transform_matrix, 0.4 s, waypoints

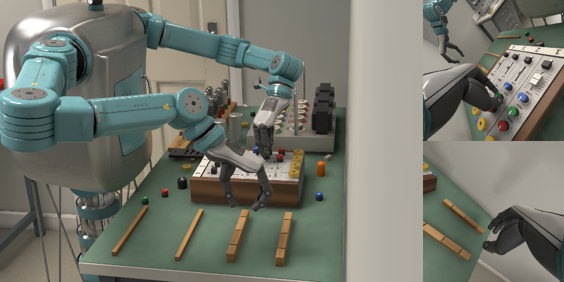R 486 -331 133, -1 0 -100, 100 0 -1, 30, tips 15 24 124, 24 69 126, 6 69 125. L 476 20 99, 0 0 -100, 28 96 0, 5, tips 15 -32 124, 16 -58 125, 7 -45 63. Base. Camera 675 -1302 643, -23 90 -36, 97 23 -6
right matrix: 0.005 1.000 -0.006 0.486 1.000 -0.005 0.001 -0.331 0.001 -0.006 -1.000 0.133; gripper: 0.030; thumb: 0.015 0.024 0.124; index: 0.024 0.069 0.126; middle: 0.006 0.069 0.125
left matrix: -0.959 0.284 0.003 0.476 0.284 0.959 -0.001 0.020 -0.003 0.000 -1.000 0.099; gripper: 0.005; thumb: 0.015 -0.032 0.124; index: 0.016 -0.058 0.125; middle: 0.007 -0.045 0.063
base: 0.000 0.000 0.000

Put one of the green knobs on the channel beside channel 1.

right matrix: 0.005 1.000 0.003 0.486 1.000 -0.005 0.001 -0.331 0.001 0.003 -1.000 0.133; index: 0.024 0.070 0.126; middle: 0.007 0.069 0.125
left matrix: -0.955 0.295 0.003 0.477 0.295 0.955 -0.001 0.020 -0.003 0.000 -1.000 0.092; gripper: 0.000; thumb: 0.015 -0.037 0.123; index: 0.017 -0.053 0.124
base: 0.000 -0.001 0.000
